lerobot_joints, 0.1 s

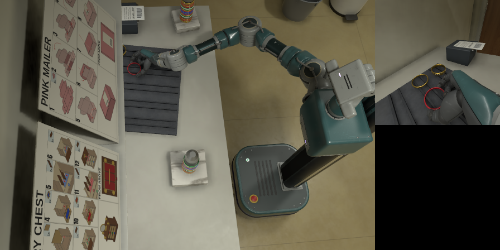R joints 57 56 -66 79 23 -51 126, 717 -396 23, 65 24 -72, 35 -94 1, 36, tips 15 11 124, 15 82 126, 6 44 69, -10 40 61, -21 40 55. Torso joints 623. Base. Camera 687 458 1514, -11 -36 -93, -99 10 8
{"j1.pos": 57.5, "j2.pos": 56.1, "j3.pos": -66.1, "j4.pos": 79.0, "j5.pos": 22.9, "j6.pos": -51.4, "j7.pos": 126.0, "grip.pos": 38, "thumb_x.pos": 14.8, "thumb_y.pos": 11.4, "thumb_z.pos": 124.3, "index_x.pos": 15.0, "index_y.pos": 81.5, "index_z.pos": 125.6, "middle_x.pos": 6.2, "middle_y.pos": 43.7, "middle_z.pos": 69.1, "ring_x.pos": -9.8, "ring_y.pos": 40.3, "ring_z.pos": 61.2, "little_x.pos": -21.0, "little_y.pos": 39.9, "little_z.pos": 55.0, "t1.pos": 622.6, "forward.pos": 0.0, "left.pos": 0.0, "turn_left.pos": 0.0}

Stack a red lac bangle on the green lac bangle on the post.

{"j1.pos": 58.2, "j2.pos": 56.6, "j3.pos": -65.6, "j4.pos": 80.2, "j5.pos": 23.8, "j6.pos": -52.7, "j7.pos": 125.2, "grip.pos": 22, "thumb_x.pos": 15.1, "thumb_y.pos": 16.8, "thumb_z.pos": 124.1, "index_x.pos": 15.7, "index_y.pos": 76.3, "index_z.pos": 125.5, "middle_x.pos": 6.5, "middle_y.pos": 43.7, "middle_z.pos": 67.7, "ring_x.pos": -9.9, "ring_y.pos": 40.4, "ring_z.pos": 60.9, "little_x.pos": -20.5, "little_y.pos": 40.1, "little_z.pos": 54.8, "t1.pos": 622.7, "forward.pos": 0.0, "left.pos": 0.1, "turn_left.pos": 0.0}
